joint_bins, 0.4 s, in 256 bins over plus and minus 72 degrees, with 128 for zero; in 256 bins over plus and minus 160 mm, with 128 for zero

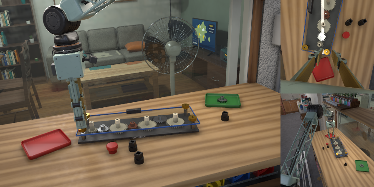R joints -53 56 59 0 65 150, 631 802 95, -1 -1 -100, -99 12 1, 44. Torso joints 125. Base. Camera -227 786 495, 91 -22 -36, -26 -96 -7

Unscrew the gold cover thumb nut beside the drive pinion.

128 129 128 128 127 130 64 128 128 128 128
